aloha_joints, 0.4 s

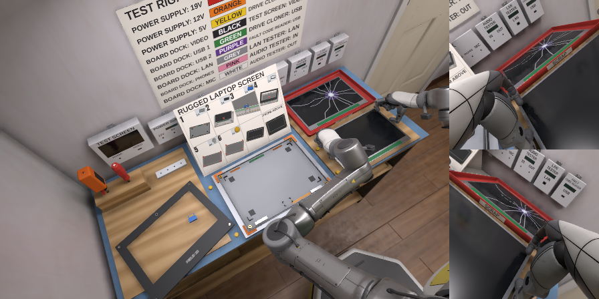R joints 35 79 -63 116 27 -33 67, 611 -352 823, 12 11 -99, 97 20 14, 30, tips 14 18 122, 17 81 124, 6 47 80, -11 43 71. L joints 46 23 -65 108 10 -80 73, 612 -54 822, 12 -11 -99, -97 21 -14, 29, tips 14 -19 122, 17 -80 124, 7 -47 80, -11 -44 72. Torso joints 679. Base. Camera 272 481 1726, 51 -17 -85, -47 -88 -10
[0.811, 0.398, -1.142, 1.887, 0.181, -1.396, 1.280, 0.28, 0.014, -0.019, 0.122, 0.017, -0.080, 0.124, 0.007, -0.047, 0.080, -0.011, -0.044, 0.072, 0.603, 1.372, -1.100, 2.027, 0.477, -0.577, 1.161, 0.29, 0.014, 0.018, 0.122, 0.017, 0.081, 0.124, 0.006, 0.047, 0.080, -0.011, 0.043, 0.071, 0.679, 0.000, 0.000, 0.000]

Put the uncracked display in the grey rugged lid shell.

[0.833, 0.393, -1.119, 1.922, 0.205, -1.447, 1.278, 0.15, 0.015, -0.023, 0.122, 0.017, -0.080, 0.124, 0.007, -0.047, 0.080, -0.011, -0.044, 0.072, 0.633, 1.401, -1.093, 2.070, 0.517, -0.606, 1.164, 0.15, 0.015, 0.023, 0.123, 0.017, 0.081, 0.124, 0.006, 0.047, 0.079, -0.011, 0.043, 0.072, 0.679, 0.000, 0.000, 0.000]
